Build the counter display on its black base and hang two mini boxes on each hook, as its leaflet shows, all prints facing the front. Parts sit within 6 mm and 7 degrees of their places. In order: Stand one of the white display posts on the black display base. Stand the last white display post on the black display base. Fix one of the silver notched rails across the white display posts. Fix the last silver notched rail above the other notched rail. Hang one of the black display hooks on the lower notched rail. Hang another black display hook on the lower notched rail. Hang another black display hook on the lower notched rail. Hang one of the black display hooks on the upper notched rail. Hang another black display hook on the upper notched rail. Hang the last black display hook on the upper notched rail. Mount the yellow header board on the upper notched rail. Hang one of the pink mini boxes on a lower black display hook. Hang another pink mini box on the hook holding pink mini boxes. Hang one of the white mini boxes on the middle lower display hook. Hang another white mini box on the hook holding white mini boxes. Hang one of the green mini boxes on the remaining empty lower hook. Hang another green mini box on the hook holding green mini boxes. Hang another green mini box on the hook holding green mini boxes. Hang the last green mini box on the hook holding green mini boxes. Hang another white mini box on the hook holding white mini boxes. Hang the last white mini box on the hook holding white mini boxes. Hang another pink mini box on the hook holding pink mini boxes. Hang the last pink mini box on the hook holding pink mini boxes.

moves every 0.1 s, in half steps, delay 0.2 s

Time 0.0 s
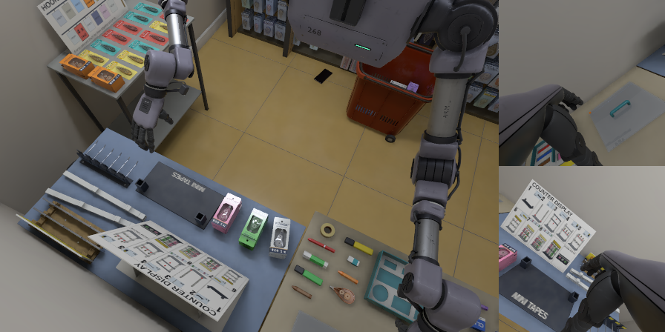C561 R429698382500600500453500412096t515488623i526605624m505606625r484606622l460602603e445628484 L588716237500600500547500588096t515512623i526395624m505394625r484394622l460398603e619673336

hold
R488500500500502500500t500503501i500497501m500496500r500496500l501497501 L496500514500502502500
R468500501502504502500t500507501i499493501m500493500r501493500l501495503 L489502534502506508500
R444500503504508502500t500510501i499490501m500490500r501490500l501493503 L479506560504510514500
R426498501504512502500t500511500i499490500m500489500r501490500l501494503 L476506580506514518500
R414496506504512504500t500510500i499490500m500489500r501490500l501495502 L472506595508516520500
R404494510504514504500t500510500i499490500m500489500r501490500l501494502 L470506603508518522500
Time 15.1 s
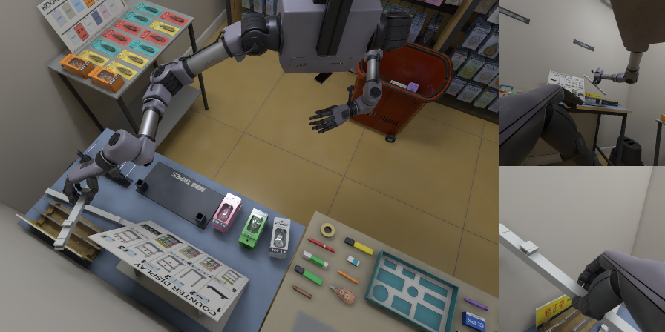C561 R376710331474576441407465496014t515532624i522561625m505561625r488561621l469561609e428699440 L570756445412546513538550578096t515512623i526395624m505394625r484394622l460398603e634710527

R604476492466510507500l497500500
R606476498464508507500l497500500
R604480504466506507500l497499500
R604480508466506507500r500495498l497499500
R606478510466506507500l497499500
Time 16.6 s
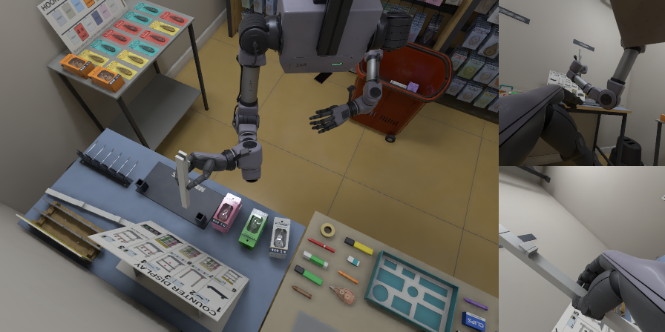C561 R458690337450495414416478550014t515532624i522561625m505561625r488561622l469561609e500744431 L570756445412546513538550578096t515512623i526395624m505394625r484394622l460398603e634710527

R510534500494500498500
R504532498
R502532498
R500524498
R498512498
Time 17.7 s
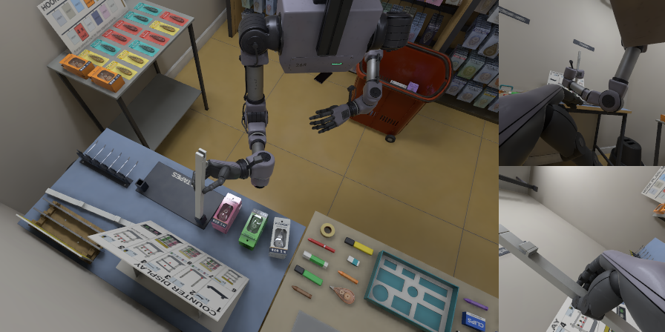C561 R465701338448486416417485554014t515532624i522561625m505561625r488561622l469561609e507746436 L570756445412546513538550578096t515512623i526395624m505394625r484394622l460398603e634710527

R500500500500502502500
R502502500498506504500
R502506500498506506500
R500508498
R500510500
R502510500
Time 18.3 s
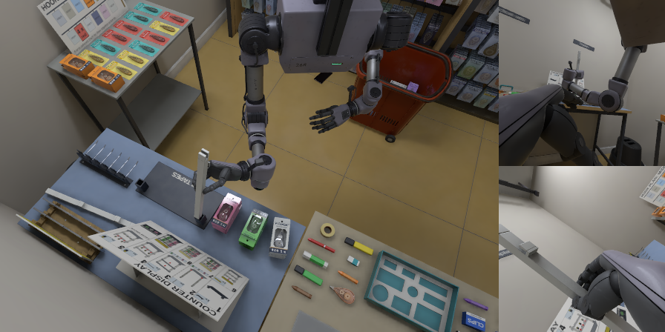C561 R465702338446484417419483556014t515532624i522561625m505561625r488561622l469561609e506746436 L570756445412546513538550578096t515512623i526395624m505394625r484394622l460398603e634710527

R504508500
R506504502
R508500502
R510498502
R508500502500500498500t505536483r500495498l500498500
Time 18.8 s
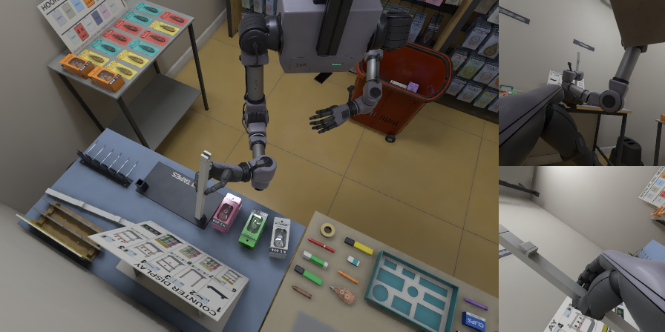C561 R466704338446483417419483556014t515532624i522561625m505561625r488561622l469561609e507746437 L570756445412546513538550578096t515512623i526395624m505394625r484394622l460398603e634710527

R500500500502500496500
R492500498502500494500
R488498496502500494500
R488500496502500492500
R490500496
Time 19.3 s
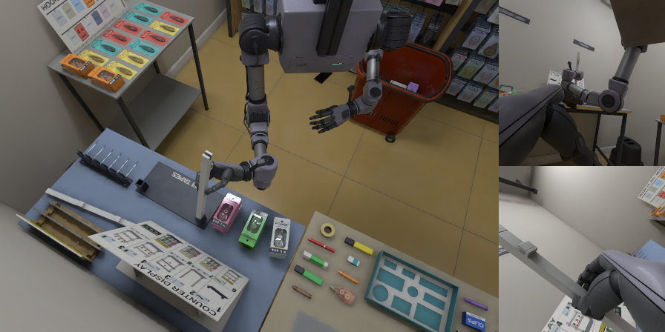C561 R466704338446486417419485556014t515532624i522561625m505561625r488561622l469561609e509746437 L570756445412546513538550578096t515512623i526395624m505394625r484394622l460398603e634710527

R492500496502500494500
R490500496502500494500
R490500496500500494500
R490500498500500494500
R490500498502500494500
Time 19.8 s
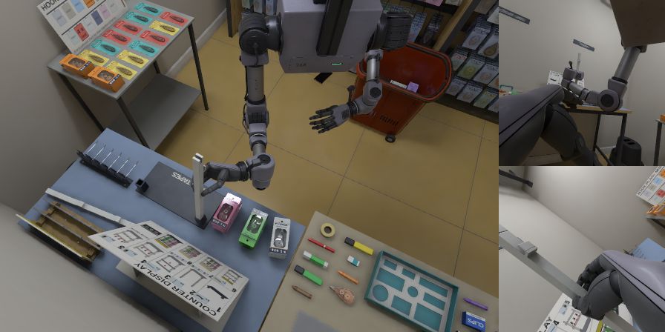C561 R463705337445490417418488556014t515532624i522561625m505561625r488561622l469561609e507745435 L570756445412546513538550578096t515512623i526395624m505394625r484394622l460398603e634710527

R488500496502500494500
R488500496502500494500
R490498496502500494500
R490498498
R490500496500500494500
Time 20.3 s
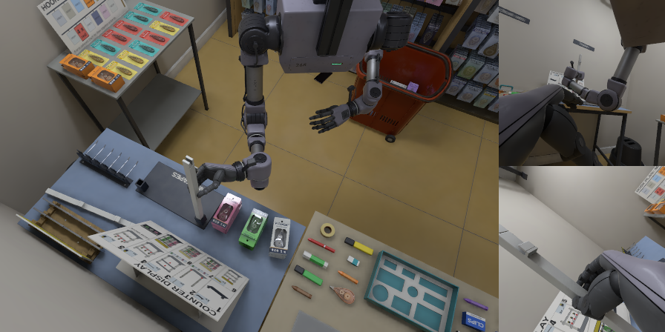C561 R460705337445494417417491555014t515532624i522561625m505561625r488561621l469561609e506745434 L570756445412546513538550578096t515512623i526395624m505394625r484394622l460398603e634710527

R490500496502500494500l500497499
R490502496502500494500
R492506498
R494508498
R496508498500502498500
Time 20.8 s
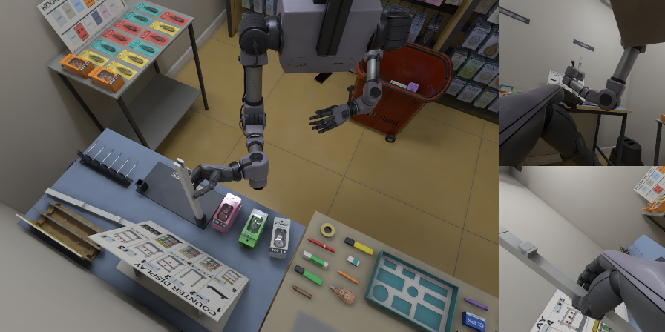C561 R458706336445498417417495555014t515532624i522561625m505561625r488561621l469560609e504745432 L570756445412546513538550578096t515512623i526395624m505394625r484394622l460398603e634710527

R496510500l500499500
R498510500500500498500
R500510500
R500510500
R500510500
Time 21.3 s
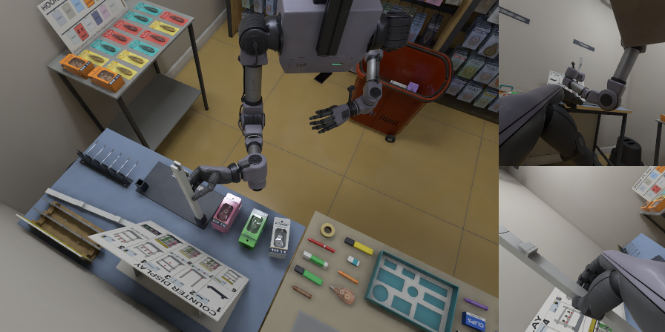C561 R457709336444499417417496556014t515532624i522561625m505561625r488561621l469561609e503745433 L570756445412546513538550578096t515512623i526395624m505394625r484394622l460398603e634710527

R500510500
R500510500
R500512498
R500510498
R500510500
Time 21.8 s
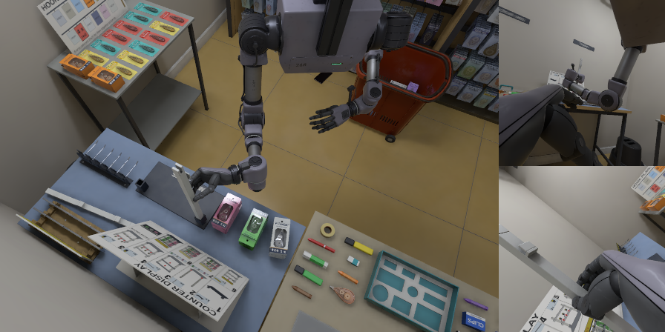C561 R457712336444499417417496556014t515532624i522561625m505561625r488561621l469561609e503745434 L570756445412546513538550578096t515512623i526395624m505394625r484394622l460398603e634710527

R500510500
R500512500
R498510500
R498508500
hold
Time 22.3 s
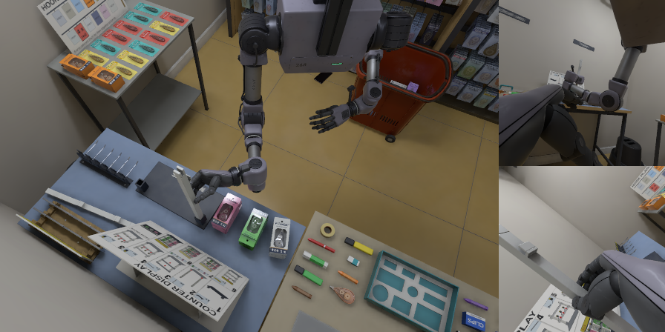C561 R457715336444499417417496556014t515532624i522561625m505561625r488561621l469561609e503745435 L570756445412546513538550578096t515512623i526395624m505394625r484394622l460398603e634710527

hold
R502502500t503523492i499488496m500495498r500498499
Rt500504499i500498500m500499500r500499500l500499500
R500502500t500499500i500501500m500501500r500501500l500501500
hold
Ri500501500m500501500r500501500l500502500
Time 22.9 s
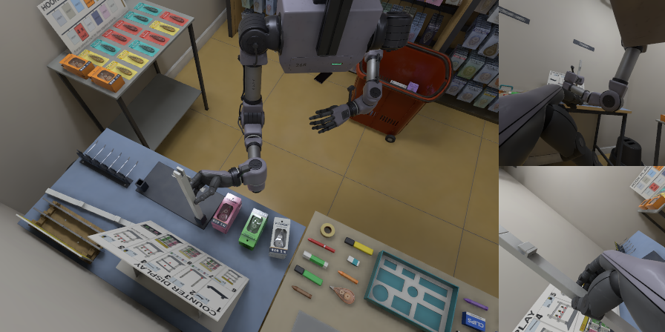C561 R457715336444499417417496556016t515531624i522562626m505562625r488561622l469561609e503746435 L570756445412546513538550578096t515512623i526395624m505394625r484394622l460398603e634710527

Rt500500499i500501500m500501500r500502500
Rt500497500i500504500m500504500r500504500l499504500
Rt499492500i501508500m500508500r499507500l498508500
Rt499491500i501508500m500508500r499508500l498509500
Rt500495500i500505500
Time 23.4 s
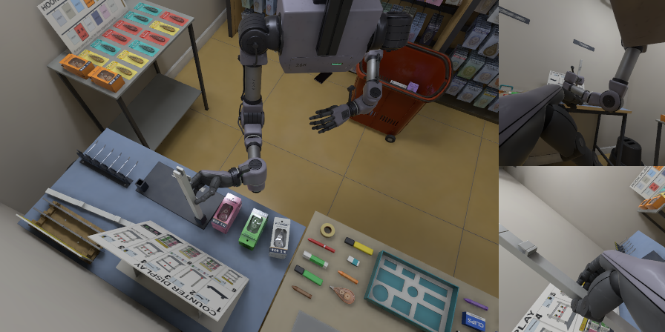C561 R457716336444499417417496556022t515528624i522565625m505565625r488565621l468564609e503746435 L570756445412546513538550578096t515512623i526395624m505394625r484394622l460398603e634710527

Rl499503500
hold
R504500506
R512500524
R519500536
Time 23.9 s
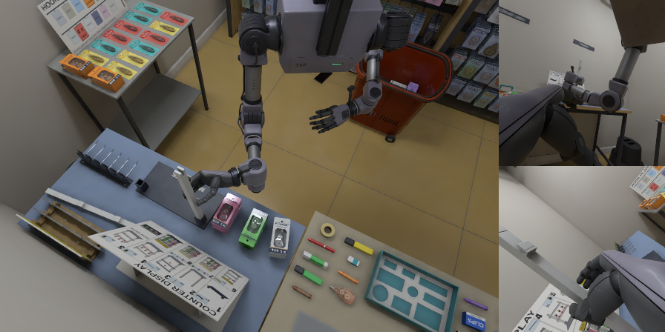C561 R457716336444499417417496556036t515522624i523572626m505572625r487572621l467572609e503746435 L570756445412546513538550578096t515512623i526395624m505394625r484394622l460398603e634710527

R521500536502500502500
R515500530504498502500
R508500524508496502500
R502502520514494504500
R496506524520492506500
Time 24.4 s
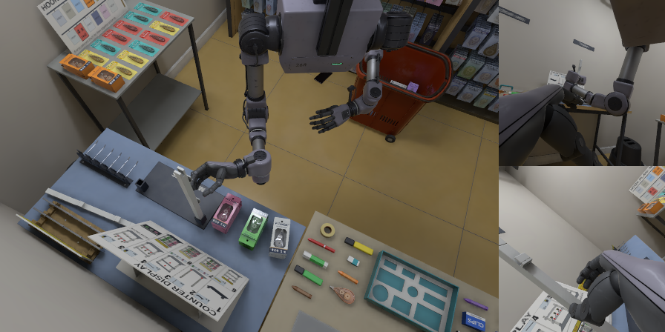C561 R461716344445500416417494555035t515522624i523572626m505572625r487572621l467572609e507747443 L570756445412546513538550578096t515512623i526395624m505394625r484394622l460398603e634710527

R486510526526490506500
R478514522528488505500
R470516517530488507500
R466518513532488507500
R464518507532486505500
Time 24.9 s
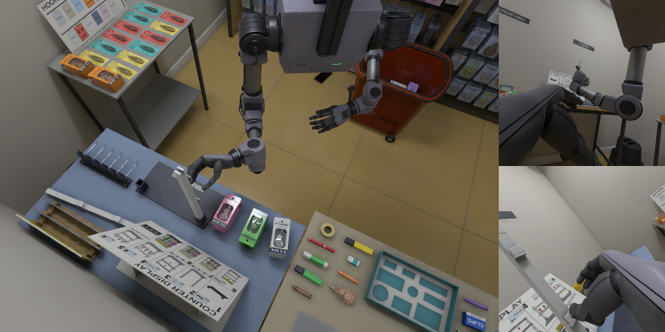C561 R458719350453517414413478544036t515522624i523572626m505572625r487572621l467572609e503747453 L570756445412546513538550578096t515512623i526395624m505394625r484394622l460398603e634710527

R462518499530486505500
R460520493530486505500
R460520487532486505500
R462518485530488505500
R466516483528488503500
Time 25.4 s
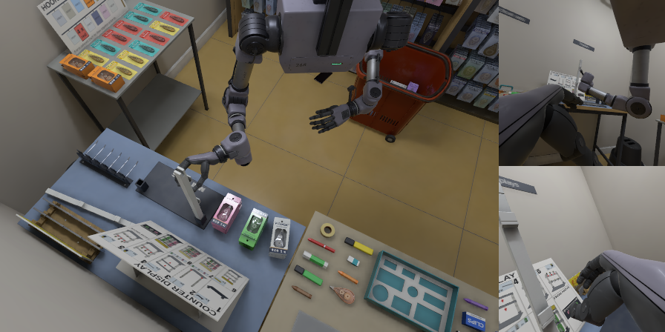C561 R448725350463540416410463522036t515522624i523572626m505572625r487572621l467572609e485745460 L570756445412546513538550578096t515512623i526395624m505394625r484394622l460398603e634710527

R472514485524490504500
R478510488516492502500
R486508492510496502500
hold
R500500500502500500500
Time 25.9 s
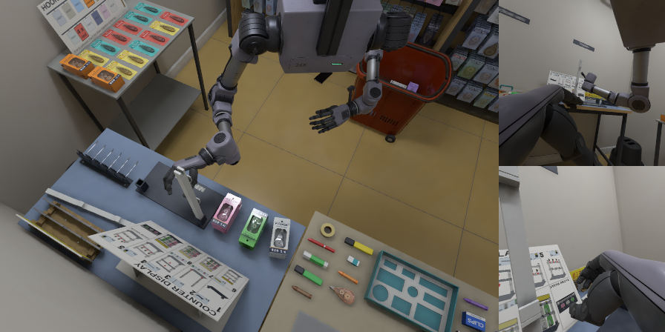C561 R440730346469556423410457505036t515522624i523572626m505572625r487572621l467572609e470740459 L570756445412546513538550578096t515512623i526395624m505394625r484394622l460398603e634710527

hold
hold
B500499500
B496494502
B490487506
B483479510
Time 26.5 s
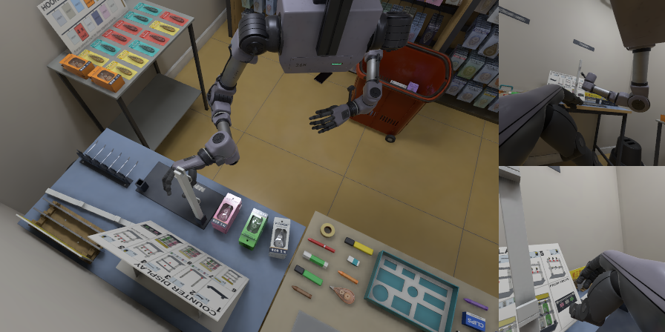C561 R440730346469557424410457504036t515522624i523572626m505572625r487572621l467572609e469740458 L570756445412546513538550578096t515512623i526395624m505394625r484394622l460398603e634710527

B478471514
B473463517
B469457519
B465453521
B462449523
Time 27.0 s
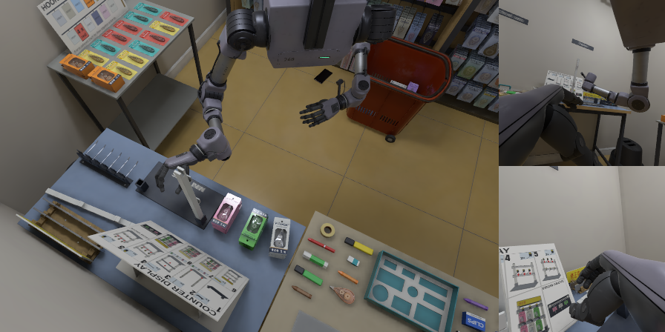C561 R432730350472557423410457501036t515522624i523572626m505572625r487572621l467572609e457740464 L558756455412546510535550579096t515512623i526395624m505394625r484394622l460398603e618710538

B461447524
B460446525
B460446525
B461446524
B462447524
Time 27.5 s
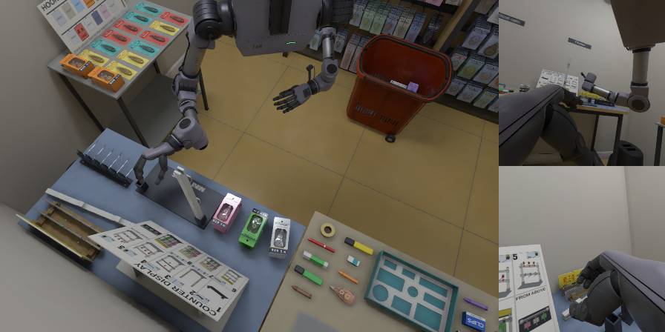C561 R413730359479557421410457493036t515522624i523572626m505572625r487572621l467572609e428740473 L530756474411546502527550582096t515512623i526395624m505394625r484394622l460398603e583710562

B465452522
B468457520
B471462518
B476468515
B481475511
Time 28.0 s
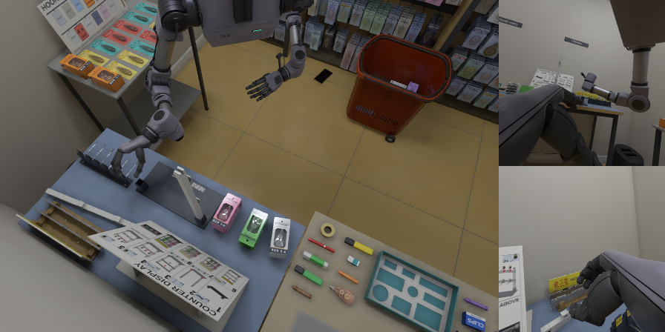C561 R394730365486557419411457485036t515522624i523572626m505572625r487572621l467572609e400740480 L500756489411546494520550584096t515512623i526395624m505394625r484394622l460398603e546709582

B487483507
B493490504
hold
hold
hold
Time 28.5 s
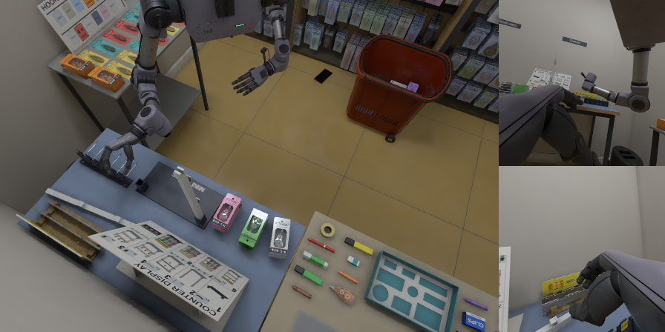C561 R385730367489557419412457481036t515522624i523572626m505572625r487572621l467572609e386740483 L486756496412546491517550585096t515512623i526395624m505394625r484394622l460398603e528709590

hold
hold
hold
hold
R494504492506496502500
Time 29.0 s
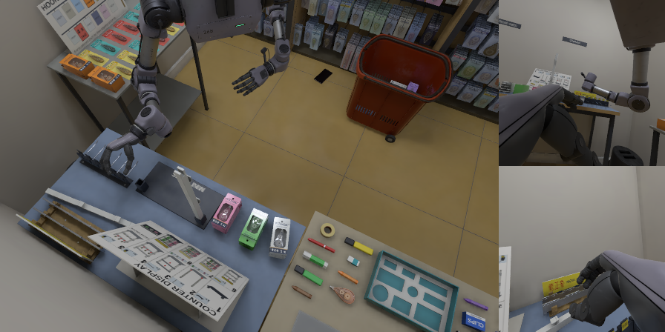C561 R386730367489557419412457481036t515522624i523572626m505572625r487572621l467572609e386740483 L487756495412546491517550585096t515512623i526395624m505394625r484394622l460398603e528710590

R486508482512494506500
R475510472518490508500
R471514467524486510500
R467514463528484511500
R465516463530484511500
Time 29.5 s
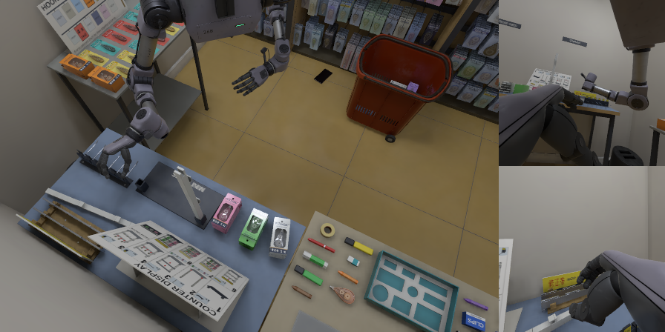C561 R383732363491564423414456474036t515522624i523572626m505572625r487572621l467572609e381737480 L487756495412546491517550585096t515512623i526395624m505394625r484394622l460398603e528710590

R463516465530484509500
R461516465530482509500
R461514469530482509500
R461514471528482509500
R459516473528480509500
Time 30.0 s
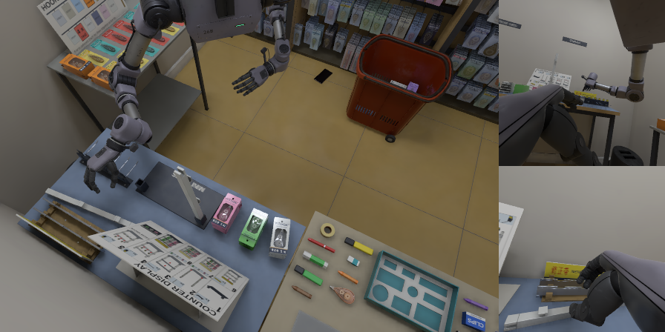C561 R373737354494582443425459448036t515522624i523572626m505572625r487572621l467572609e368727470 L487756495412546491517550585096t515512623i526395624m505394625r484394622l460398603e528710590

R458516477528480509500
R458516479528480507500
R460520483528480507500
R462522487526478508500
R464526491524476506500
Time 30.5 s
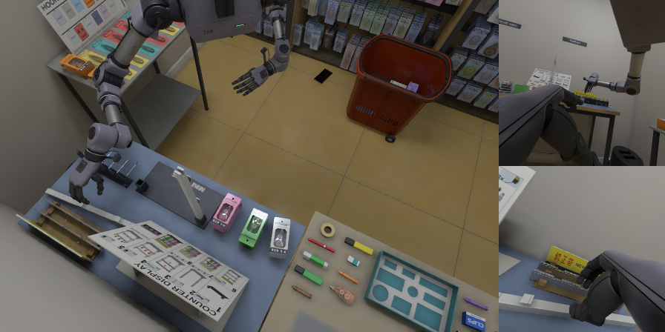C561 R362742348496594466440471426036t515522624i523572626m505572625r487572621l467572609e360717462 L487756495412546491517550585096t515512623i526395624m505394625r484394622l460398603e528710590

R470530495522478504500
R480530498520480502500
R490526500514484502500
R494518500508490502500
R496512500504496500500
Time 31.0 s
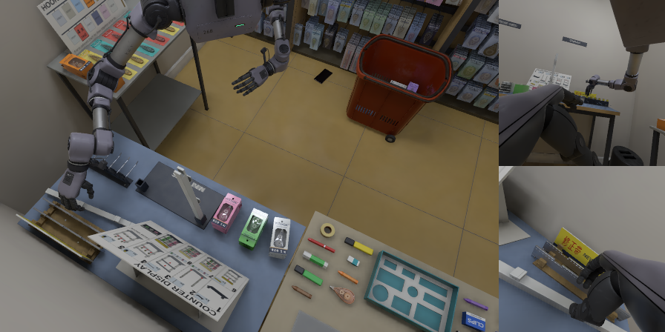C561 R353750346497599488458487410036t515522624i523572626m505572625r487572621l467572609e359713457 L487756495412546491517550585096t515512623i526395624m505394625r484394622l460398603e528710590

R498506500502498500500
R500502500
hold
R500500500
hold
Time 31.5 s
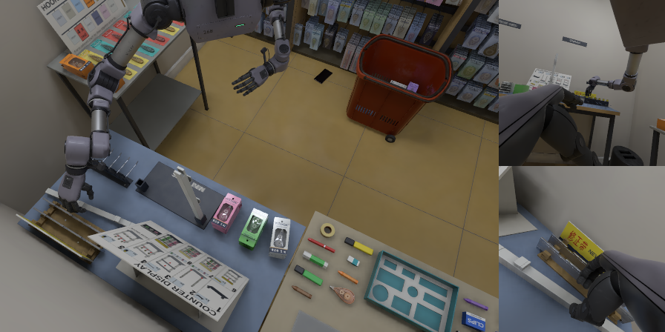C561 R352753346497600492463491407036t515522624i523572626m505572625r487572621l467572609e360714456 L487756495412546491517550585096t515512623i526395624m505394625r484394622l460398603e528710590

hold
R500516500
R500532502502498498500
R502540502
R500538502500500500500
R500534500
R500526500
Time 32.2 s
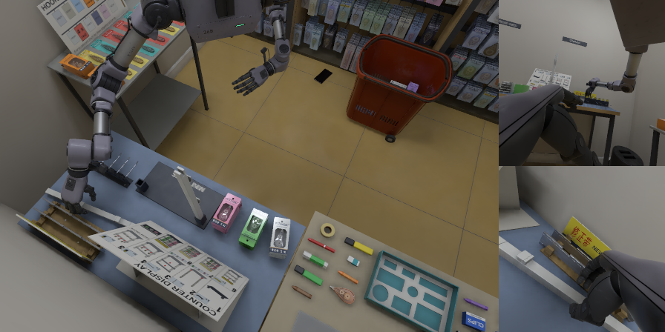C561 R352759347498600493464492407036t515522624i523572626m505572625r487572621l467572609e362716456 L487756495412546491517550585096t515512623i526395624m505394625r484394622l460398603e528710590

R500512500
hold
hold
Rt500502500i500498500m500498500r500499500l500498500
Rt500505500i499495500m500495500r500495500l501495500
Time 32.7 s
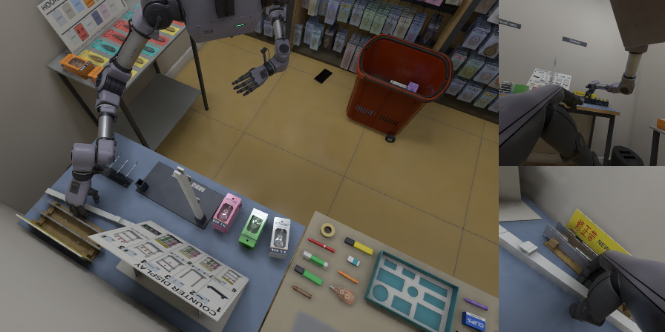C561 R352764347497600492464492407036t515522624i523572626m505572625r487572621l467572609e365719456 L487756495412546491517550585096t515512623i526395624m505394625r484394622l460398603e528710590

Ri499495500
Rt500504500i499494500m500495500r500495500l501495500
Rt500503500i499494500m500495500r500495500l501495500
Rt500503500i499494500m500495500r500495500l501495500
Rt500504500i500500499m500495500r500495500l501496500
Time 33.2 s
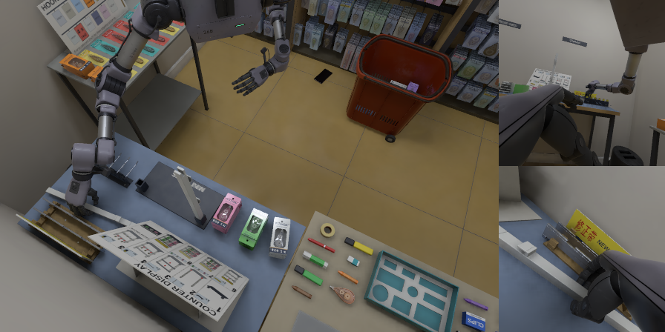C561 R352764347497600492464492407025t515527624i522566626m505566625r488566622l468566609e365719456 L487756495412546491517550585096t515512623i526395624m505394625r484394622l460398603e528710590

Rt500504500m500495500r500495500l501496500
Rt500501500i500502500m500497500r500495500l501496500
Rt501513496i499491498m500497498r500498499
Rt503528489i499483495m500494496r500496498l500499500
Rt504538482i498479492m500491495r500494498l500498500
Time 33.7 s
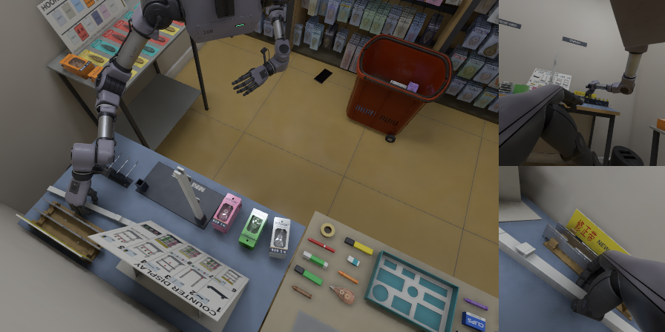C561 R352764347497600492464492407019t515529625i522565625m505561626r488560622l469560609e365719456 L487756495412546491517550585096t515512623i526395624m505394625r484394622l460398603e528710590

Rt504536483r500495498l500497499
Rm500490496l500496499
Rl500497499
Rl500498500
Rl499498500
R500498500
R500486500t505535483l500497499
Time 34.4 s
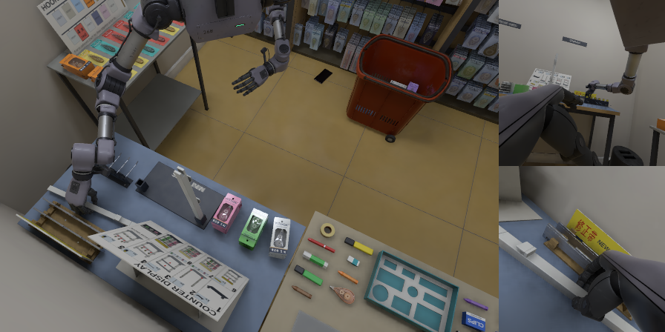C561 R353764347497600492464492407014t515532624i522561625m505561625r488560621l469560609e365719456 L487756495412546491517550585096t515512623i526395624m505394625r484394622l460398603e528710590

R500470498i498481492l499497499
R498452498i498480492l499498499
R498442498l499499500
R498454500498502500500l499500500
R498468500496506502500l499500500
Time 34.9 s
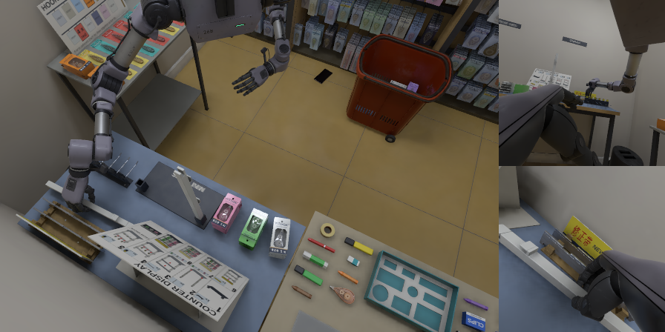C561 R352757347497600492464492407014t516532624i522561625m505560625r488560621l469559609e362716456 L487756495412546491517550585096t515512623i526395624m505394625r484394622l460398603e528710590

R498472500494512502500l499499500
R496466502490518502500l499499500
R494460502484522504500l498499500
R496454504478526504500l498499500
R502456506476528504500l498499500
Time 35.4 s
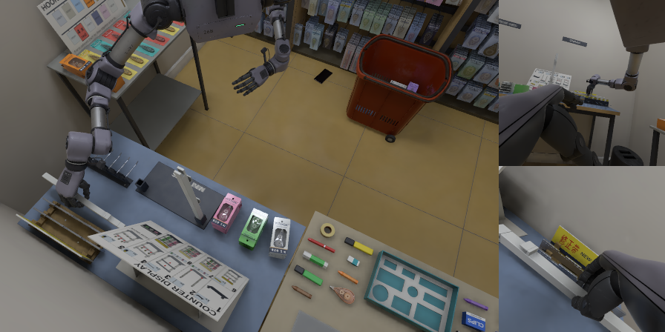C561 R352747347494599486454485413014t516532624i522561625m505560625r488560621l469559609e358712457 L487756495412546491517550585096t515512623i526395624m505394625r484394622l460398603e528710590

R506458506476528502500l498499500
R510462506476526500500t503535483l498499500
R514462508474524500500l498498500
R518462510472522501500l498498500
R520464512470520501500l498498500
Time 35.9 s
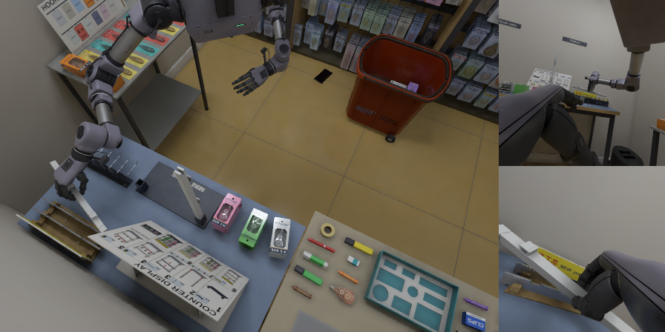C561 R353735348486593466434465433014t516532624i522561625m505560625r488560621l469559609e357712460 L487756495412546491517550585096t515512623i526395624m505394625r484394622l460398603e528710590

R524462514468520499500l498498500
R528460513468520499500r500497499l498498499
R532462513468516499500l498498499
R538460513468514497500l498498500
R540460515466514497500l497500500
